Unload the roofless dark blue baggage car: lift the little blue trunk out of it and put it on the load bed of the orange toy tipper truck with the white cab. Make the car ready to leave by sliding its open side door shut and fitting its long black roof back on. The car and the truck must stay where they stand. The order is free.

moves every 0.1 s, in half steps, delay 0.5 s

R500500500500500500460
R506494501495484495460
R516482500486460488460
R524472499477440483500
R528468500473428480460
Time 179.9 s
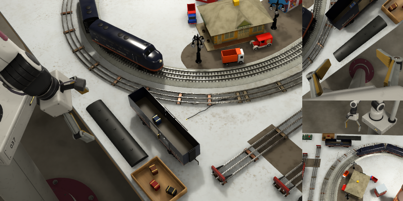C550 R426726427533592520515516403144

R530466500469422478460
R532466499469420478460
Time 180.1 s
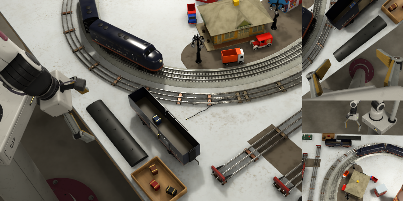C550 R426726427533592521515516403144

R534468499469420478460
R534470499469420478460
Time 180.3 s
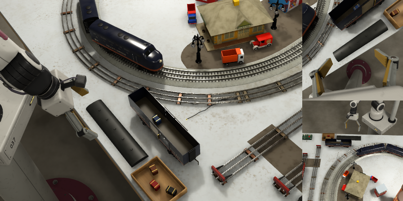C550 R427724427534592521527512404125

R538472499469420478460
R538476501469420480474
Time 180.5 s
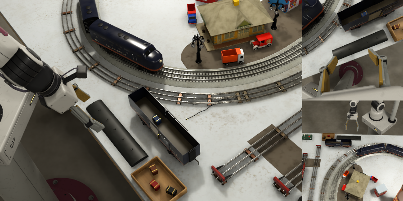C550 R429722427534592520546502411104

R542480500469420482500
R543484502469420482500
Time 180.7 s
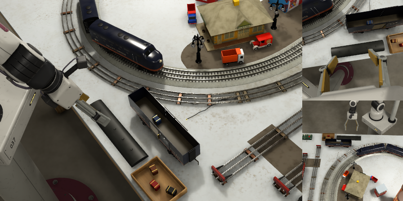C550 R432719427535591520564492424097

R545488502469420482500
R545490502469420482500
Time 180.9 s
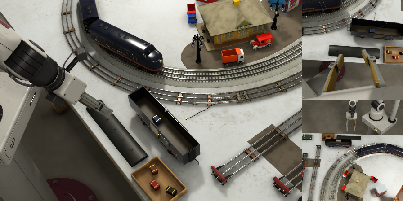C550 R435717427536591520578482441059

R547492501471420482500
R547494501471420484500
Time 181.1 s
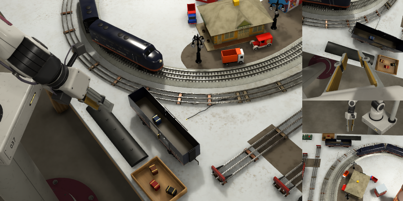C550 R438715427537591520588473461037

R545498502471420484500
R545500502469420484500
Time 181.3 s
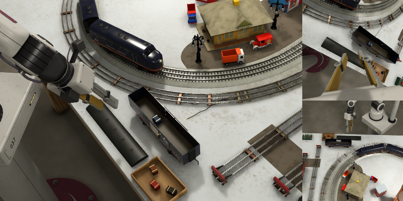C550 R441713427537591520593466484037

R547500501469420482500
R547500501471420482500
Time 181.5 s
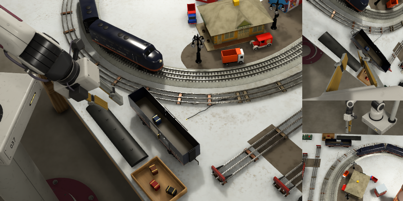C550 R445713427536591521592462508037

R547502503471420484500
R545502504471422484500
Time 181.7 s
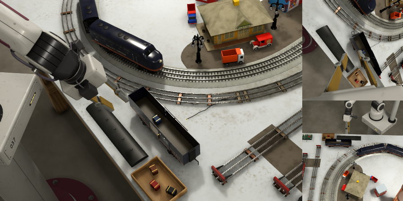C550 R449712427535591522586459531037

R547502501471422484500
R545502502471420482500
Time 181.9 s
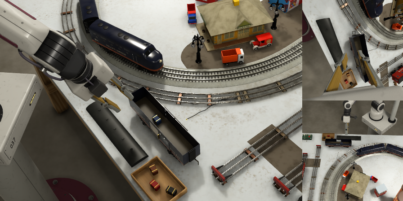C550 R452712427535591522575459552037

R547502501471420482500
R547502503471420482500
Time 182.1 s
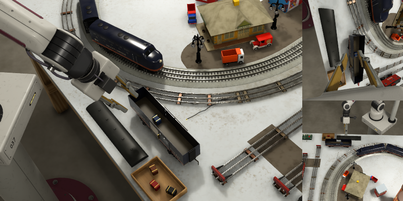C550 R456712427534591522560461570037

R547502501471420484500
R545502502471420484500
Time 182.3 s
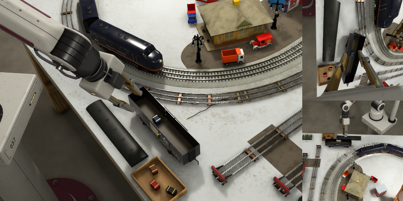C550 R460712427533592522541465584037

R547500501473420484500
R547502501473422482500
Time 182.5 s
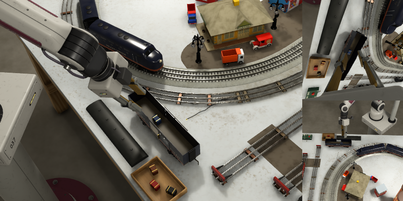C550 R463712427532592522520471593037

R537502503478436485500
R522502501
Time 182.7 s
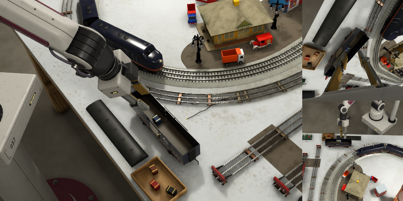C550 R467713428532592522498478598037

R510500501493482495500
R504500499
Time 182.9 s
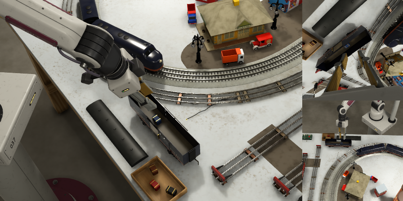C550 R471713428531593521475486596037

hold
hold
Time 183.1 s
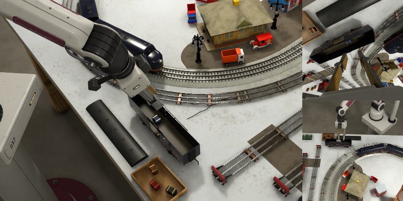C550 R474713428531593521455494589037

R498504500
R491526495500498500500
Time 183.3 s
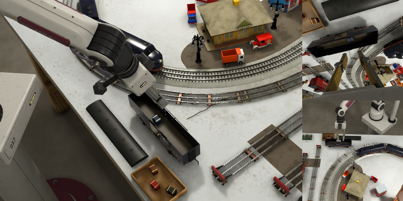C550 R476713428531593521445499584037

R485550492
R482568490
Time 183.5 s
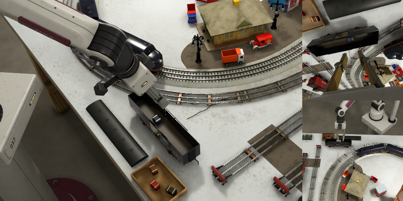C550 R476713428531593521444500583037

R487570494
R492564497
R496556499
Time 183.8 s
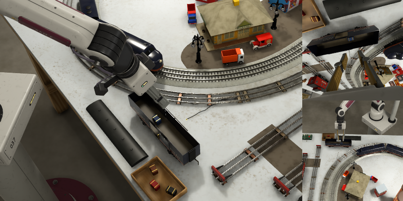C550 R476713428531593521444500583037

R498546498
R500536500
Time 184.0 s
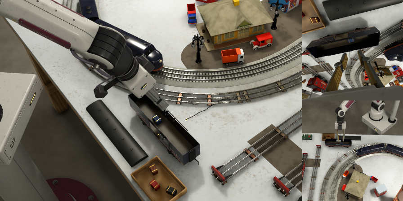C550 R475716427531593521443500582037

R500524500
hold
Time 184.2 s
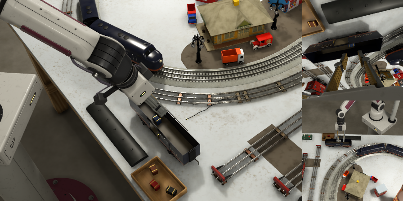C550 R474722427531593521443500582037

R500504500
hold
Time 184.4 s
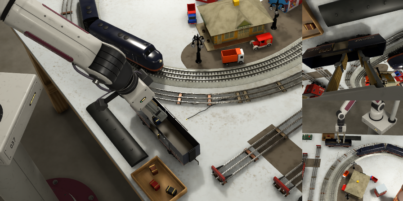C550 R474726427531593521443500582037

hold
hold
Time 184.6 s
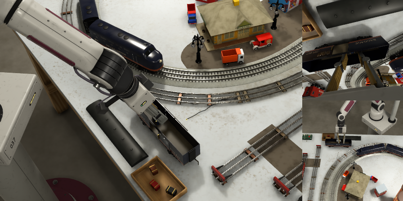C550 R474730427531593521443500582037

R500500500500498500463
hold
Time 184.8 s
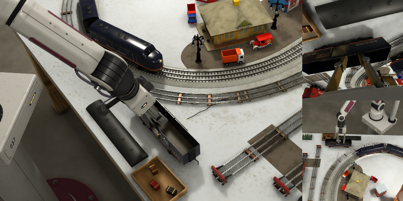C550 R474731427531593521443500582037

hold
R500500500500500500500
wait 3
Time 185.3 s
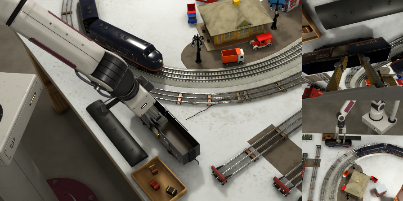C550 R474731427531593521443500582037

hold
R500476500
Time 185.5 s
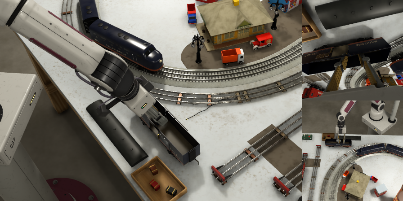C550 R474731427531593522443500582036

R500450500
R502418502
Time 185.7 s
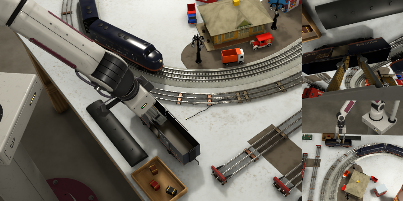C550 R474731427531593522443500582025

R507402505500496498500
R526406525497486494500
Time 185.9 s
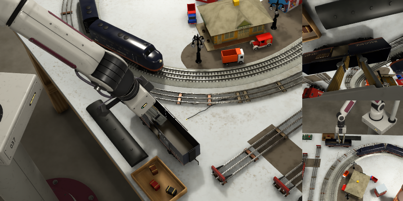C550 R474731427531593522443500582025

R545422544494472489500
R564450564492462485500
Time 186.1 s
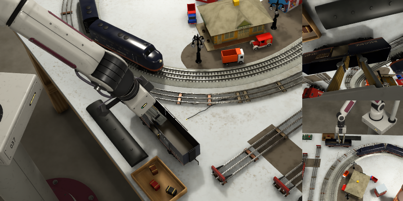C550 R474731427531593522443500582025

R573470572491456481500
R577484576491454479500
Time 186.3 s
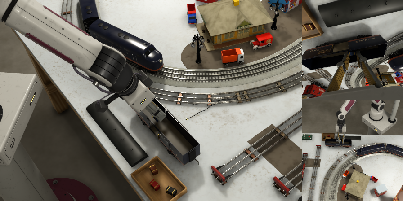C550 R474725427531593521443500582025

R578490578491454479500
R578492578491454479500
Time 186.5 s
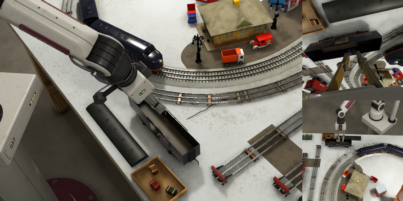C550 R475717428531592522441501581025

R578494578493454479500
R578492578493454479500
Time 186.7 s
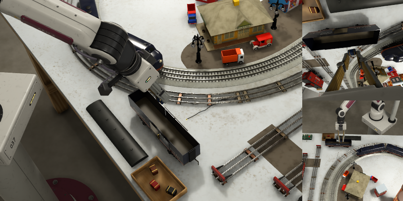C550 R479712432532592523434505575025

R578492578493454479500
R578492578491454479500
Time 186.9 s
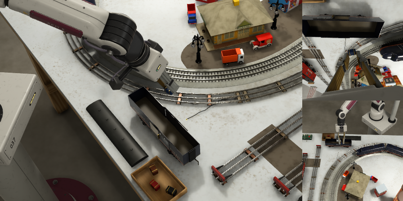C550 R485711438534591524425510566025

R578494578491454479500
R581502584491456479500
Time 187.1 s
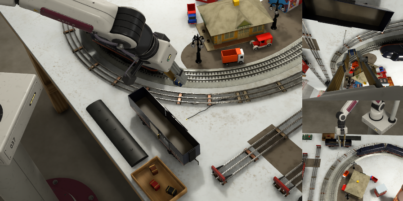C550 R492710444535590526418516555025

R580514592493460481500
R574528595495466482500
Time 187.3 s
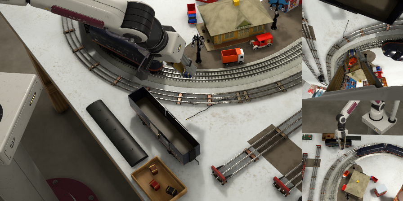C550 R498709450537588529413522544025

R564536592496474486500
R555540585496480488500
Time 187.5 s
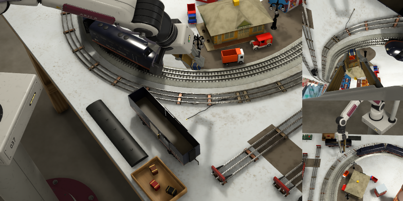C550 R504709456537587532409527532025

R549540576497484492500
R542536567497486492500
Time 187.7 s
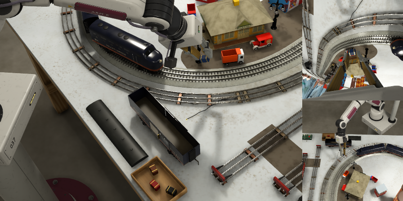C550 R510708462538586534408533519025

R536530555499488494500
R524520539
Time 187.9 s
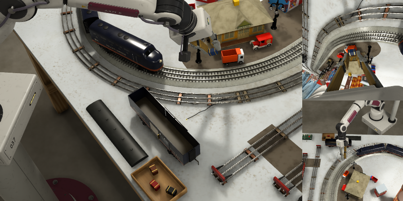C550 R517710470538585536408537509025

hold
hold
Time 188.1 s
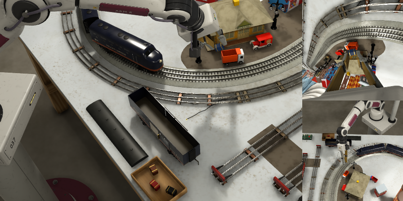C550 R521713477538584538409540503025

hold
hold
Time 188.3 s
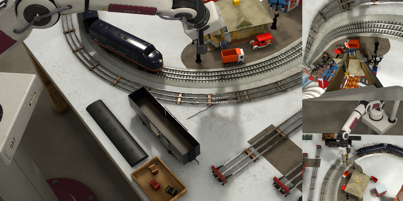C550 R525716483538584538409542498025

hold
R500520498500496500500
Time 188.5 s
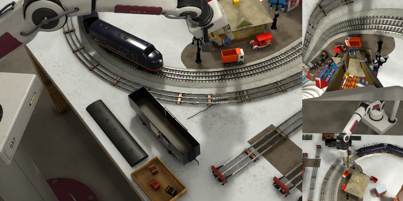C550 R527718486538584539410543496025

R500536498500494500500
R500548498
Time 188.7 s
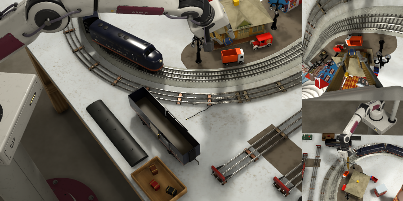C550 R528719487539583540410544495025

R502546498500496502500
R502538498
R502532498
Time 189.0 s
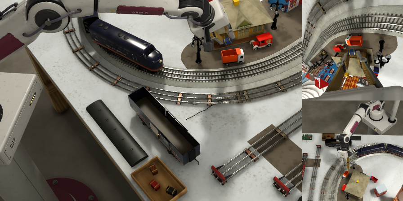C550 R528719487539583540410544495025

R500518500
hold
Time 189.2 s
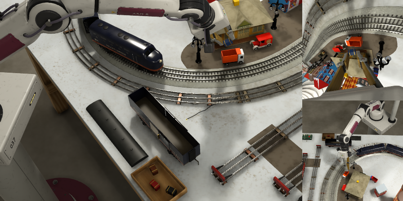C550 R528721487538583540410544494025

hold
R500502500498500502500
